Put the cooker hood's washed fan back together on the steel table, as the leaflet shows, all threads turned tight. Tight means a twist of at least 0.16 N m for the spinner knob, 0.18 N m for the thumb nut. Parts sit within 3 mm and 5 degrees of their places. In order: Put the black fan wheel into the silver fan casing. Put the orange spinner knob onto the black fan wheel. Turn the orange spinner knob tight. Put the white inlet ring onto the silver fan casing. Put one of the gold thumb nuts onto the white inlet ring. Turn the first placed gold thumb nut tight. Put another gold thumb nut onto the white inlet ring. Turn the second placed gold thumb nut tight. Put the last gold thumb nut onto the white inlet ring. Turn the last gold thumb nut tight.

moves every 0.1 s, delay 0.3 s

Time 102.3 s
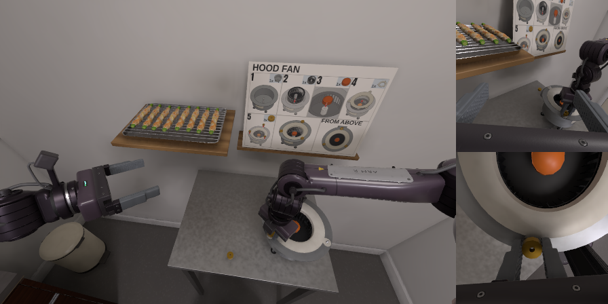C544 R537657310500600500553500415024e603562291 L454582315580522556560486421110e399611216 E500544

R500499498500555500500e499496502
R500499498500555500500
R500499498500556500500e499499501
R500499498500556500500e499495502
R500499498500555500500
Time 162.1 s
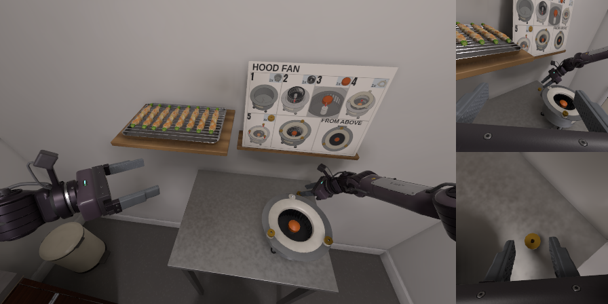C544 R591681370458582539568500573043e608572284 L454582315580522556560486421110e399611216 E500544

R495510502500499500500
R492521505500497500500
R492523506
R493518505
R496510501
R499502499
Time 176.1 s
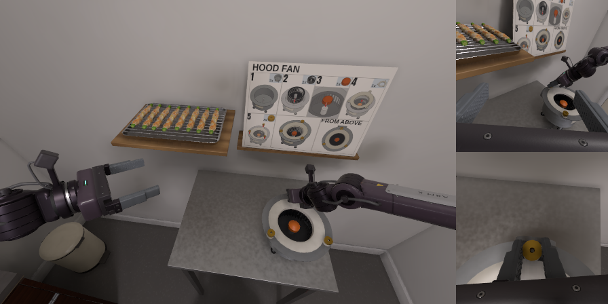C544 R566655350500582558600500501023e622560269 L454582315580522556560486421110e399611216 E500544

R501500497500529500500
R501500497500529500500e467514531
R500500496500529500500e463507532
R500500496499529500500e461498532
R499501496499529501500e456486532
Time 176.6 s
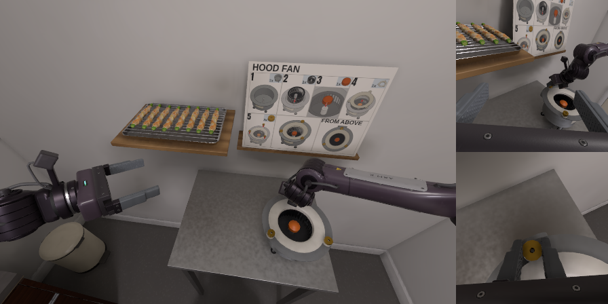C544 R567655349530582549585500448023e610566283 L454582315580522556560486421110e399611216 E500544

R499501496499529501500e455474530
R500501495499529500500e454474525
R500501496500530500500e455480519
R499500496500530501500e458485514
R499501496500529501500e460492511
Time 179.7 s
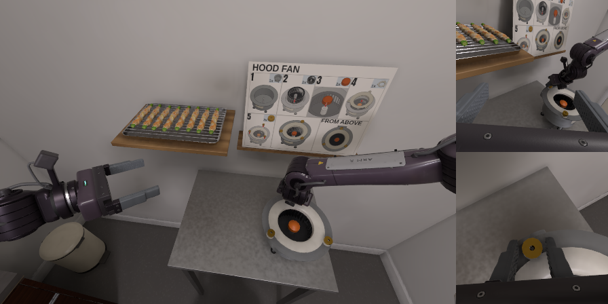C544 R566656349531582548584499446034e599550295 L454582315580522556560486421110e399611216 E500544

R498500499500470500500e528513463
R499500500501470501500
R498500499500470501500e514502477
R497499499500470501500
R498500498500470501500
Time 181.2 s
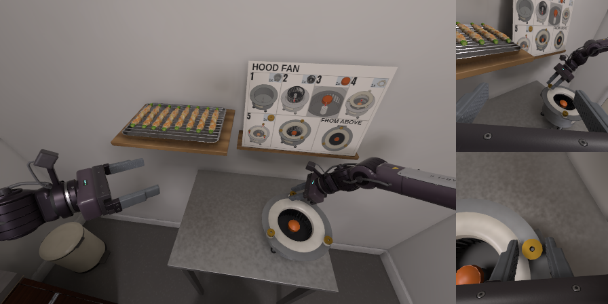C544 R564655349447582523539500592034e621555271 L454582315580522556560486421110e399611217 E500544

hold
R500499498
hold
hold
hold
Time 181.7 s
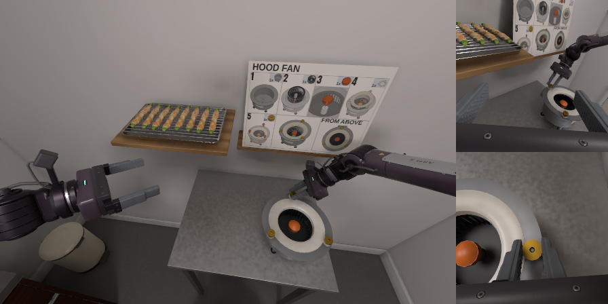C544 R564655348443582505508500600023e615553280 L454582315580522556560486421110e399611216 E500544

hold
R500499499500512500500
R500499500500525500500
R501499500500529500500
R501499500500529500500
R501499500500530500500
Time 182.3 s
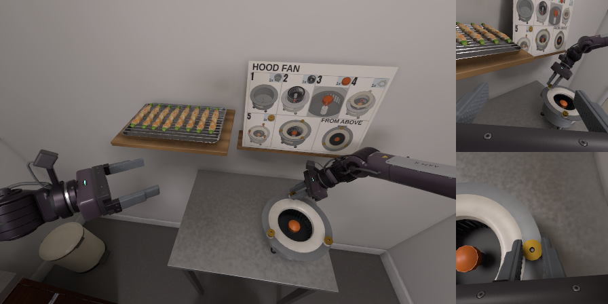C544 R564655348444582512521500598023e617554278 L454582315580522556560486421110e399611216 E500544

R501499500500529500500
R501499499500529500500
R501499499500529500500
R501499499500529500500e500501500
R501499499500529500500
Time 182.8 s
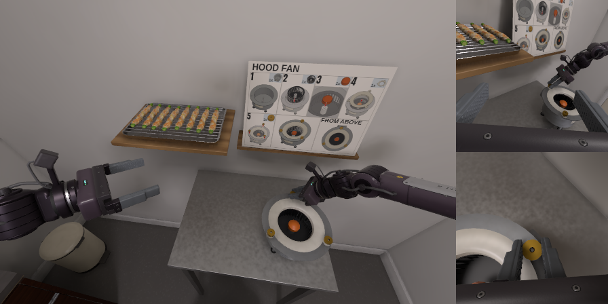C544 R565655349459582540570500572023e624557266 L454582315580522556560486421110e399611217 E500544

R501499499500529500500
R501499499500529500500
R501499498500529500500
R501499498500528500500
R501499498500528500500
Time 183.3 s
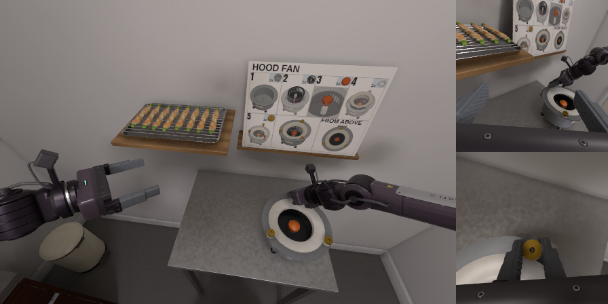C544 R566655350487582556597500523023e624559266 L454582315580522556560486421110e399611216 E500544

R501499498500529500500e478509530
R501499498500529500500
R501500497500529500500
R501500497500529500500
R501500497500529500500e463507532
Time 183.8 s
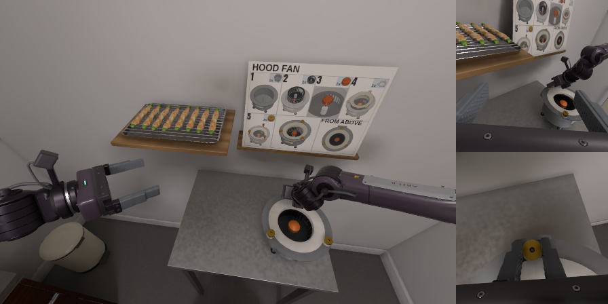C544 R566656349519582554595500468023e616563277 L454582315580522556560486421110e399611216 E500544

R501500497500529500500e460496533
R500500496499529501500e457483532
R500501496499530501500e452473531
R500500496500530500500e452473526
R500500496500529500500e455479519
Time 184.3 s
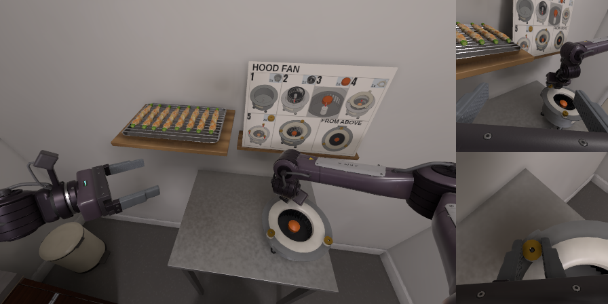C544 R567656349544582537564500423023e598568294 L454582315580522556560486421110e399611216 E500544

R500500496499529500500e459486513
R500500496499530500500e461494509
R500500496500528500500e464498507
R499500497500517501500e478499504
hold
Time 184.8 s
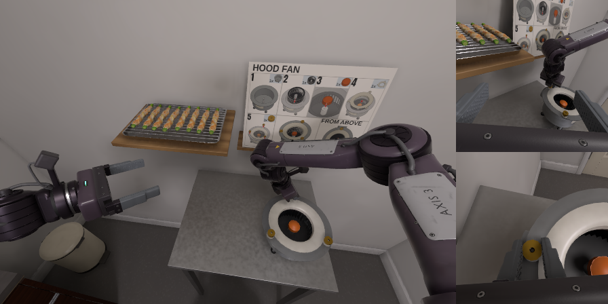C544 R568656348557582508513500401023e575556306 L454583315580522556560486421110e400611216 E500544

hold
hold
R499500498500500501511
hold
hold
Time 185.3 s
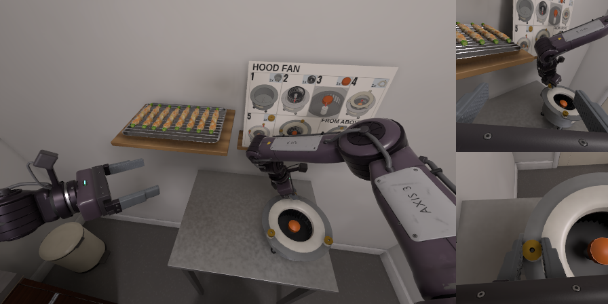C544 R568655348558582496492500400023e566554307 L454582315580522556560486421110e399611216 E500544

hold
R501499498500498500500
R502499499500488500500
R502499500500477500500
R501500500500471500500
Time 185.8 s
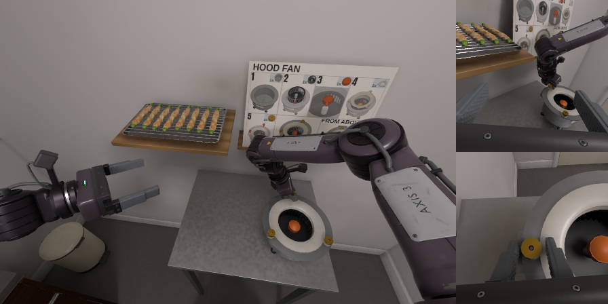C544 R567656348557582496492500400034e566555307 L454582315580522556560486421110e400611216 E500544

R501500500500470500500
R501499500500471500500
R500499500500471501500e527492492
R500500500500471501500e536502489
R501500500500471500500e543509484
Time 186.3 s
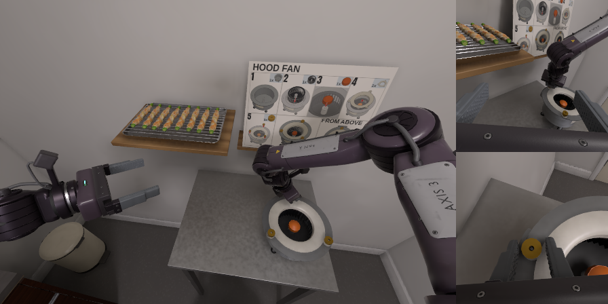C544 R567656348554582522538500407034e574548306 L454582315580522556560486421110e400611216 E500544

R500500500500471500500e546512479
R500500500500471501500e548511474
R500500500500470501500e548509467
R499499500500470500500e543510462
R498499500501470500500e541512461
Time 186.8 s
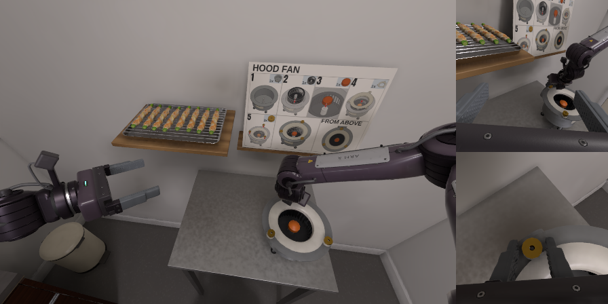C544 R567656349534582546581500441034e594549298 L454583315580522556560486421110e400611216 E500544

R498499500501470501500e535512459
R499500499500470501500e528511462
R499500499500470501500
R498500499500470501500e515505475
R497499500500470501500
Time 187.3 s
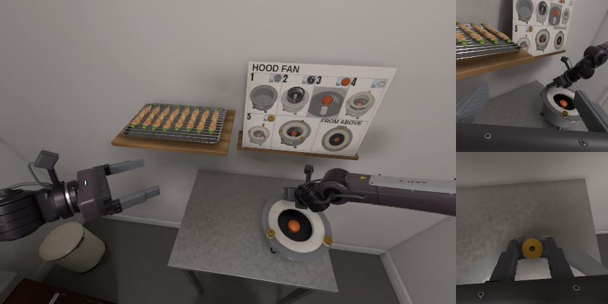C544 R566656350504582557600499493034e617555278 L454582315580522556560486421110e399611216 E500544

R498500499500471500500
R498498499501470500500
R499500497500470500500
R499500498500471500500
R498499498500471500500
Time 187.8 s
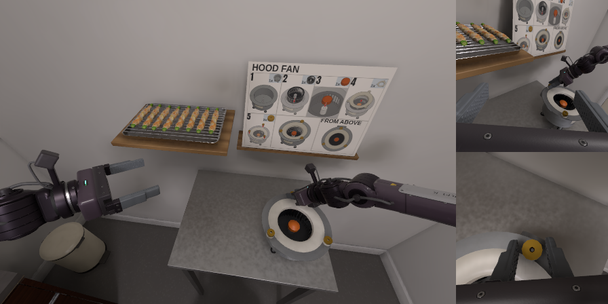C544 R565656350473582550588500548034e624557266 L454582315580522556560486421110e399611217 E500544

R499499498500471500500
R499499498500471500500
R498499497500471500500
R499499497499471500500
R499499497499473500466
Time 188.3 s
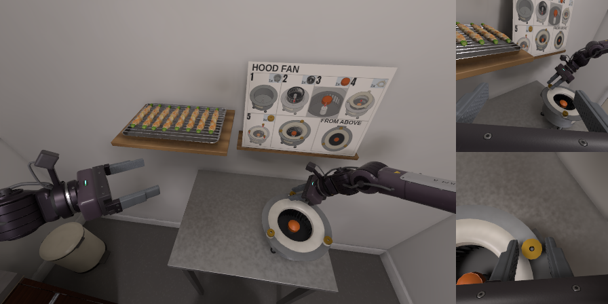C544 R565656349452582531554499584034e622555269 L454582315580522556560486421110e399611217 E500544

R499498498500483500500
hold
hold
hold
hold
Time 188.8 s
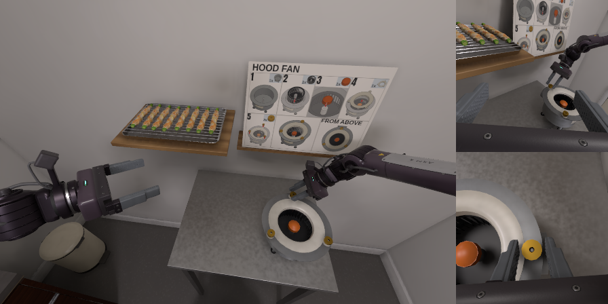C544 R564656348443582505508500600026e615553280 L454582315580522556560486421110e399611216 E500544

hold
hold
R500500499500512500500
R500500500500525500500
R501500500500529500500
R501500500500529500500
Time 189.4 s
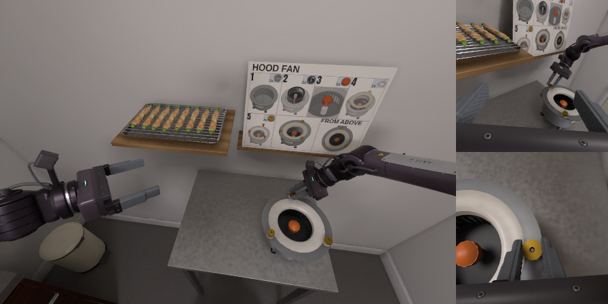C544 R564656348443582506510500599023e615553281 L454582315580522556560486421110e399611216 E500544

R501500500500529500500
R501500500500529500500
R501500500500530500500
R501500499500530500500
R501500499500529500500
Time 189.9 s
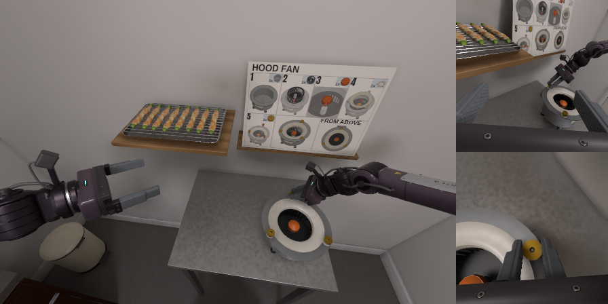C544 R565656349455582535561500579023e623556269 L454582315580522556560486421110e399611217 E500544

R501500499500529500500
R501500499500529500500
R501500499500529500500
R501500498500529500500
R501500498500529500500e486504524
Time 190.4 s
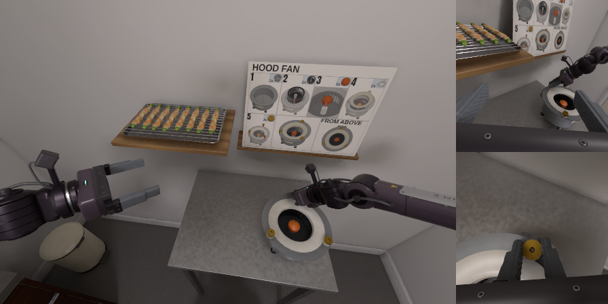C544 R565656350478582553592500539023e624559265 L454582315580522556560486421110e399611217 E500544

R501500498500529500500
R501500498500529500500
R501501498500529500500
R501501497500529500500
R501501497500529500500e466515531
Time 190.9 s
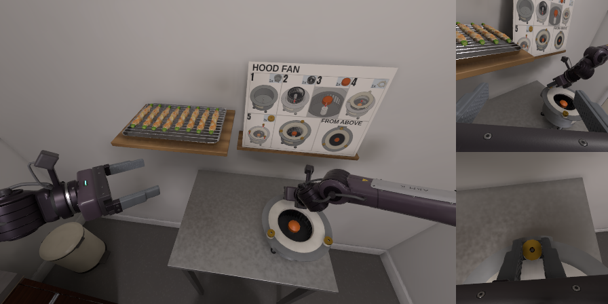C544 R566656349512582556598500479023e619562274 L454582315580522556560486421110e399611216 E500544

R501501497500529501500
R500501497499529501500e462503529
R500502496499529500500e456482534
R500502496500529500500e452469533
R500501496499530501500e453471526
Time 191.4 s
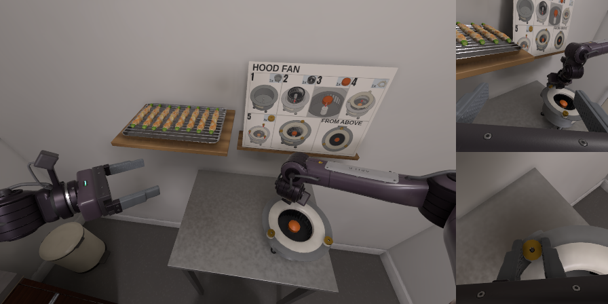C544 R567656349540582541572500430023e603569290 L454582315580522556560486421110e400611216 E500544

R500501496499530501500e455481519
R500501496500529500500e460489513
R500501496500529500500e460492510
R500501496500528501500e464496508
R499501497500517501500e477501505
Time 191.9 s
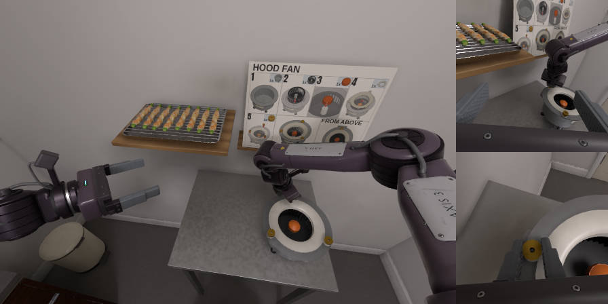C544 R568656349556582514524500403023e580557304 L454582315580522556560486421110e400611216 E500544

hold
R499501498500501501500
hold
R499501498500500501511
hold
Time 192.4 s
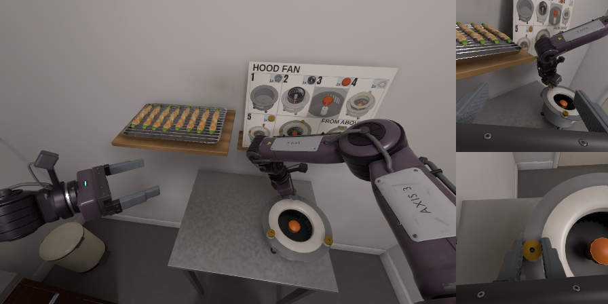C544 R568656348558582496492500400023e566555307 L454582315580522556560486421110e400611216 E500544

hold
hold
R501499499500498500500
R501499499500488500500
R501499500500476500500
R501499500500471500500
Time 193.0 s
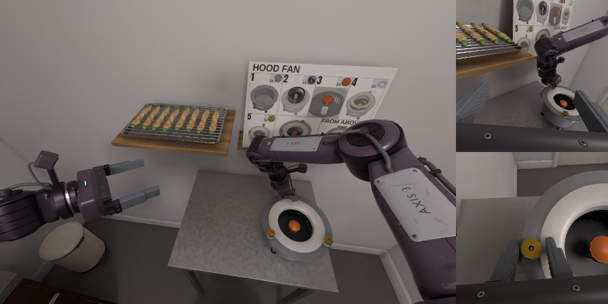C544 R567656348557582496492500400034e566555307 L454582315580522556560486421110e400611216 E500544

R502499500500471500500
R501500500500471500500
R500500500500471501500e527493492
R500500501500471501500e537502488
R500500500500471500500e543509483
